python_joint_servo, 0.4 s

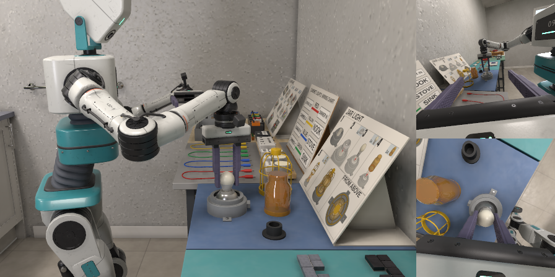R joints 49 64 -41 108 -103 105 126, 422 -367 87, 0 0 -100, -100 4 0, 43. L joints 29 38 -11 92 -54 85 -65, 448 130 239, -7 -100 -7, -100 7 1, 128. Torso joints 381. Camera 103 -1357 475, 25 94 -24, 96 -27 -2
right.servo_j([0.858, 1.120, -0.717, 1.878, -1.799, 1.836, 2.207])
right.gripper.move(0.043)
left.servo_j([0.510, 0.658, -0.192, 1.614, -0.946, 1.482, -1.128])
left.gripper.move(0.128)
torso.move(0.381)

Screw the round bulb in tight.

right.servo_j([0.833, 1.108, -0.681, 1.878, -1.812, 1.852, 2.782])
right.gripper.move(0.039)
left.servo_j([0.510, 0.658, -0.192, 1.615, -0.946, 1.482, -1.128])
